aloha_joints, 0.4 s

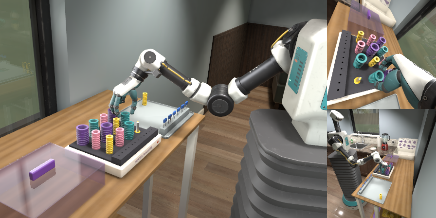R joints 36 12 85 34 -91 -31, 581 -241 115, -3 3 -100, 80 60 0, 43, tips 15 18 125, 24 75 125, 6 76 126, -10 41 65, -21 39 59. Torso joints 459. Base. Camera 352 794 601, 7 -91 -40, -99 -11 7
[0.622, 0.206, 1.475, 0.596, -1.583, -0.541, 0.44, 0.015, 0.018, 0.125, 0.024, 0.075, 0.125, 0.006, 0.076, 0.126, -0.010, 0.041, 0.065, -0.021, 0.039, 0.059, 0.459, 0.000, 0.000, 0.000]

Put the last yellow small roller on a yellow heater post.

[0.673, 0.299, 1.565, 0.633, -1.670, -0.386, 0.34, 0.015, 0.024, 0.124, 0.024, 0.074, 0.125, 0.006, 0.073, 0.125, -0.010, 0.041, 0.065, -0.021, 0.039, 0.059, 0.459, 0.000, 0.000, 0.000]
